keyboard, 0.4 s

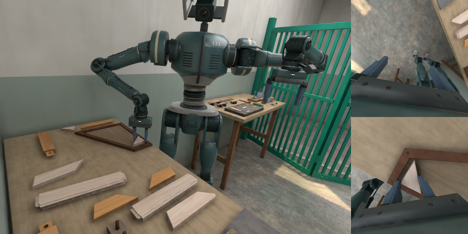R -146 449 845, 0 100 0, -100 0 5, 47. L 436 152 693, 0 100 0, -100 0 8, 110. Base. Camera 487, 3 35 94, 100 -9 0

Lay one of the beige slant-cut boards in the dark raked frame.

R> d9 f3 s5 x6
